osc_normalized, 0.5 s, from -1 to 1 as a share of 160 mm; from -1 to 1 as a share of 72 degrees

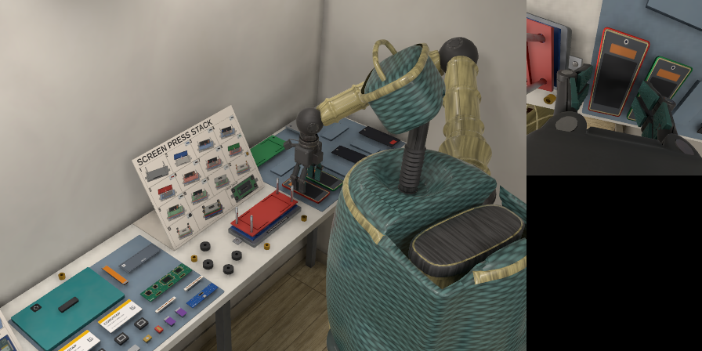R 634 -160 46, -1 0 -100, 32 -95 0, 77. Base. Camera -717 854 1306, 68 -43 -59, -52 -85 1

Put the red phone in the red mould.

[0.006, 0.005, -0.085, 0.000, 0.000, 0.000, -0.37, 0.000, 0.000, 0.000]
